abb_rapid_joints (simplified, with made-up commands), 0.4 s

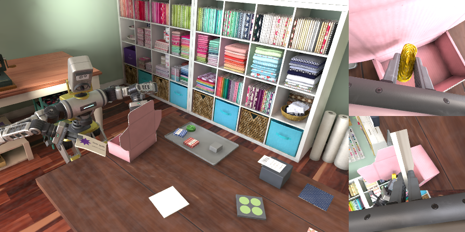R joints 55 87 -32 119 -55 52 -116, 423 -236 206, 51 73 -46, -26 -37 -89, 6. L joints 98 53 -71 119 -101 80 42, 475 146 175, 59 -27 -76, -43 -90 -1, 26. Torso joints 272. Base. Camera 1514 -717 962, -58 65 -49, 74 67 2
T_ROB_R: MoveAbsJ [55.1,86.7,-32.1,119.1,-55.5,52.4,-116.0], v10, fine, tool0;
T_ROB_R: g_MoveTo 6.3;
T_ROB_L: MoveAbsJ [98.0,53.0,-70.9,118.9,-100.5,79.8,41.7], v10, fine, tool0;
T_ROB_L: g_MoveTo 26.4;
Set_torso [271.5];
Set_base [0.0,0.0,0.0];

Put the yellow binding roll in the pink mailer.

T_ROB_R: g_MoveTo 0.0;
T_ROB_L: MoveAbsJ [94.9,38.0,-73.9,110.0,-101.1,77.9,36.5], v300, fine, tool0;
T_ROB_L: g_MoveTo 25.6;
